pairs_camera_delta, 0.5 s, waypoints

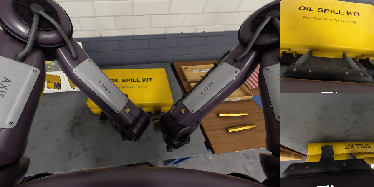R 100 125 577, -13 -10 99, -98 14 -11, 0. L -53 85 579, -2 -13 99, 100 -2 1, 100. Base. Head 0 52. Camera 580, 0 -62 -78

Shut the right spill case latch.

R: position x=-1 y=-18 z=-2 rotation rx=+0.0 ry=-0.1 rz=+0.0 | L: position x=-1 y=+1 z=+2 rotation rx=-0.4 ry=-0.2 rz=-0.2 grip=-2 | base forward=+0 left=+0 turn_left=+0.0
